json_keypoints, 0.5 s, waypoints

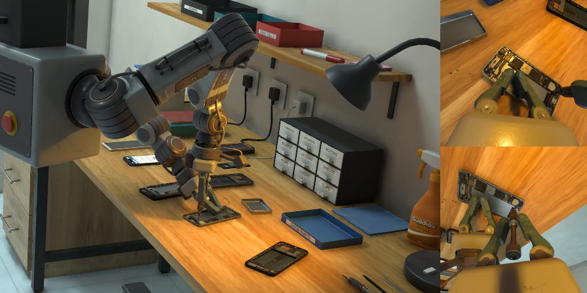R 351 -193 75, 0 0 -100, -83 -56 0, 12. L 422 -180 15, 21 -74 -64, -96 -27 0, 0. Base. Camera -850 -1219 688, 74 61 -30, 66 -75 11
{"right": {"points": [351.2, -192.7, 194.8, 364.9, -183.8, 74.8, 337.9, -201.9, 74.8]}, "left": {"points": [396.9, -91.1, 91.1, 411.9, -182.9, 14.6, 431.2, -177.6, 14.7]}, "base": [0.0, 0.0, 0.000]}

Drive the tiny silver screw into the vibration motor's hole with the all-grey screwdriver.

{"right": {"points": [352.0, -190.2, 194.7, 348.6, -180.6, 74.7, 355.7, -199.3, 74.7]}, "left": {"points": [396.2, -90.8, 86.9, 409.9, -182.3, 9.8, 429.2, -177.2, 9.8]}, "base": [-0.1, -0.3, 0.000]}
